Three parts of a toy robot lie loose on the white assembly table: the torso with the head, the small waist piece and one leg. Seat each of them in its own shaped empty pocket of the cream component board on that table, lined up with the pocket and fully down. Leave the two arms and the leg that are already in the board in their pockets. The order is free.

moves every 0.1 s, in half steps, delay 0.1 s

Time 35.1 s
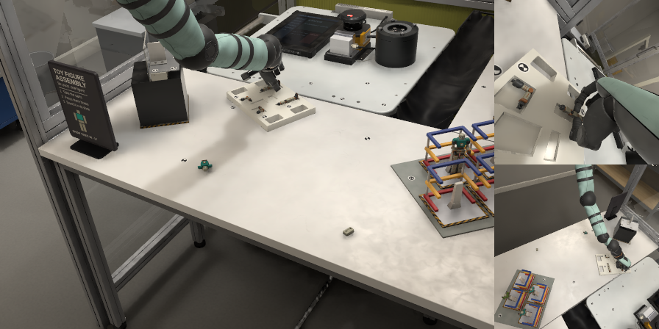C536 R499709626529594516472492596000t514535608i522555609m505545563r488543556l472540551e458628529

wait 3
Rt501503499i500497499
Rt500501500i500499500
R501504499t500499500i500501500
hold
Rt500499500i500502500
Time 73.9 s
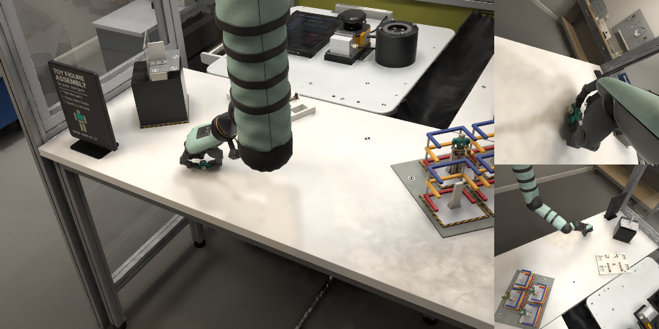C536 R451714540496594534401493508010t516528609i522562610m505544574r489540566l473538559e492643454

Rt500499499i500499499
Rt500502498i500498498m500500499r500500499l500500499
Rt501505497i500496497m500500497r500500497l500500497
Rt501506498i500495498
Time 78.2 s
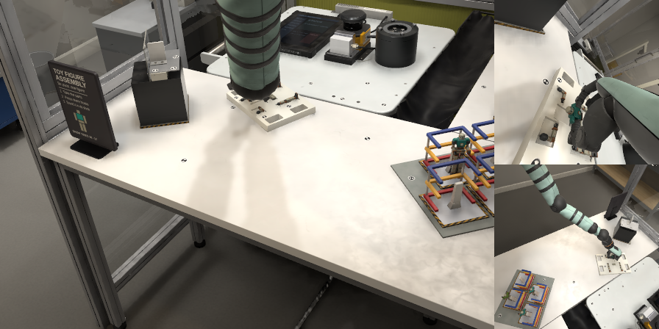C536 R491706606529594517470492595008t515530608i522560609m505545563r488543555l472540551e489629496

R500518503
R499516501
R500510500
R500506500
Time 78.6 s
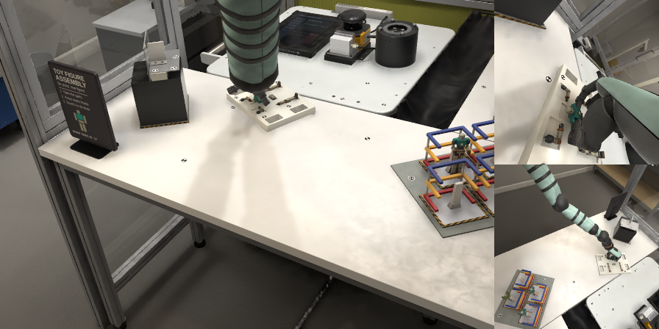C536 R491709607530594516472492596008t515530608i522560609m505545563r488543555l472540551e488627498

hold
hold
hold
Rt501504499i499494497
Rt501501500i500498499
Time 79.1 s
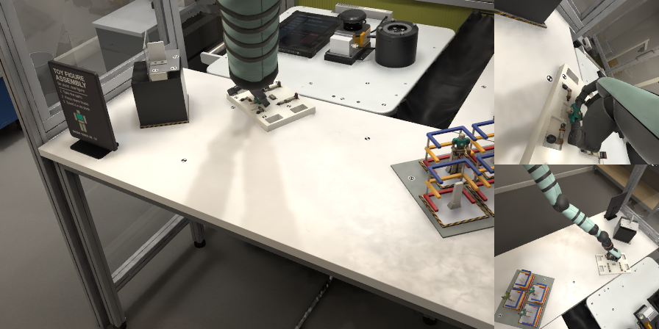C536 R491710607530594517472492596008t515530608i522560609m505545563r488543555l472540551e489627499

Rt500499500i500501500
hold
Rt500499500i500501500
R500498500i500501500
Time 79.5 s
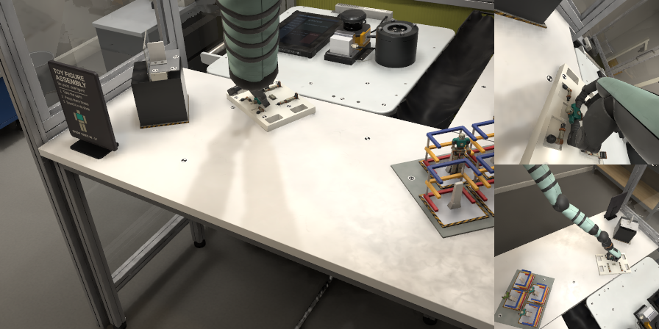C536 R491710607530594517471492596010t515528608i522561610m505545563r488543555l472540551e489627499

R500494500t500497500i500503500
R500488500t500495500i501506500m500499503r500499503l500499502
R500476500t500497500m500499507r500497506l500499504
R500462500t500501500i500502500m500498507r500497506l500499504
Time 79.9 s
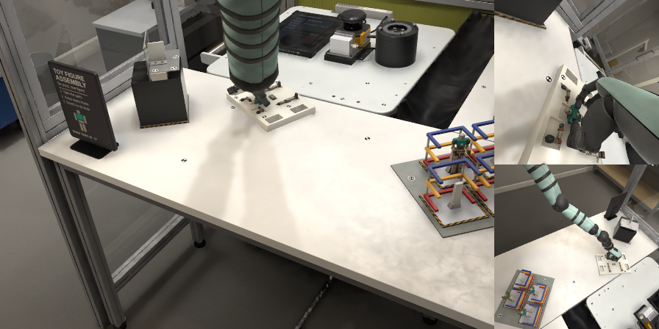C536 R491708607530594517471492596016t515524608i523566610m505544565r488543557l472539552e489628497

R500446494t500498500i500503500m500500506r500498506l500499505
R499434487t500494501i500506500m500500505r500500505l500499504
R500428476t500490502i501509500r500500503l500499503
R500430467t501494500l500500502
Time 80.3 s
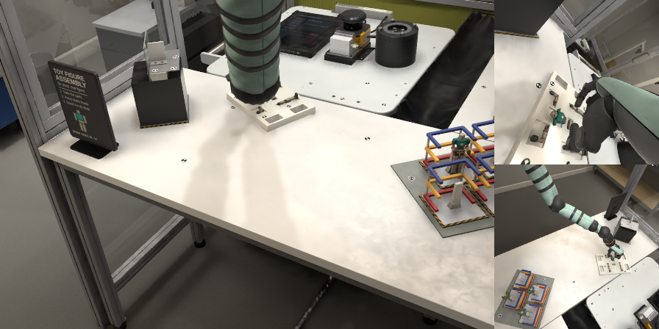C536 R491695605529594517471492596022t515520609i523571610m505543573r489540565l473538558e489633488

R500450470r500500501l500500501
R499472482t500500499
R499488493
hold
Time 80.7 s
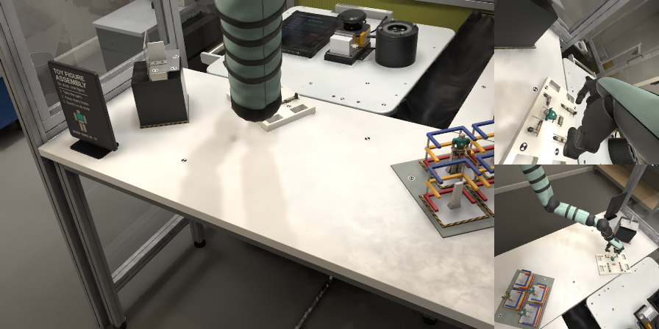C536 R491685599529594517471492595029t516516609i524576610m505543574r489540566l473538559e489635483

R500500500
hold
hold
hold
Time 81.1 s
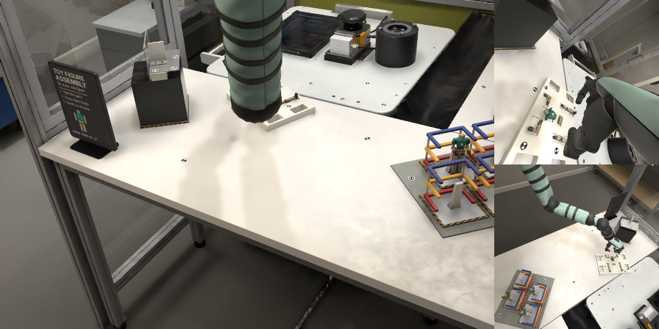C536 R491685599530594517471492596029t515516609i524576610m505543574r489540566l473538559e489635483

hold
hold
hold
hold
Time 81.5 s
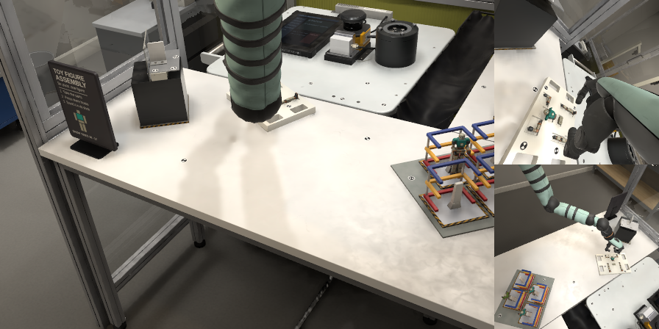C536 R491685599530594517471492596029t515516609i524576610m505543574r489540566l473538559e489635483

done
